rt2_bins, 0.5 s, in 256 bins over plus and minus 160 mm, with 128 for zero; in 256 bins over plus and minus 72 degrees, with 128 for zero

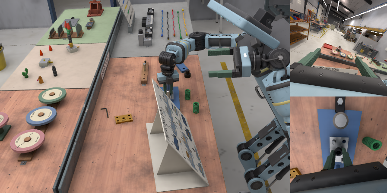R 559 -128 63, 0 0 -100, -97 -25 0, 22. L 412 410 513, 99 -11 -7, -10 -98 16, 110. Base. Camera 564 1382 1013, 7 -84 -54, -100 -4 -7

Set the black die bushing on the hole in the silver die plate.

0 128 128 130 128 128 128 168 128 128 128 128 128 128 0 128 128 128
